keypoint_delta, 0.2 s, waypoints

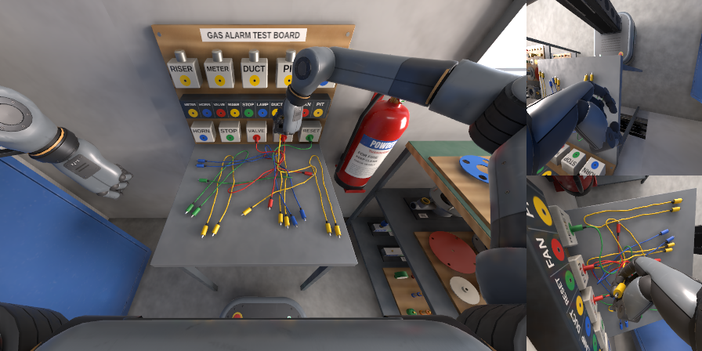R 44 342 517, -57 57 60, 29 81 -51, 0, tips 13 47 104, 24 44 106, 6 45 63, -14 43 56. L -372 337 279, -31 73 62, -63 -64 44, 6, tips 17 -30 107, 25 -62 109, 6 -44 75, -13 -40 67. Base. Head 0 50. Camera 1282, 0 76 65, 100 0 0

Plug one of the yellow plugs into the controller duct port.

R495495484516509507516514498t506509496i499490492m500500500r500500500 L501501500t500501501i500500500m500500499r500499499 B500500500
